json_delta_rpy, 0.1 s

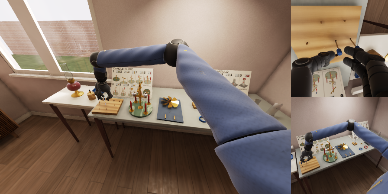R 862 250 898, 31 18 -93, 27 92 27, 21, tips 0 -22 176, 15 21 178, -15 21 178. Base. Head -7 34. Camera 145 -12 1375, 82 -10 -57, -12 -99 0

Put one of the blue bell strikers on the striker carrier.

{"arm": {"position": {"x": -0.5, "y": -0.1, "z": -0.1}, "grip": 0.09, "thumb": {"thumb_x": 0.0, "thumb_y": 1.3, "thumb_z": 0.0}, "index": {"index_x": 0.0, "index_y": -1.4, "index_z": 0.0}, "middle": {"middle_x": 0.0, "middle_y": -1.9, "middle_z": 0.0}}}
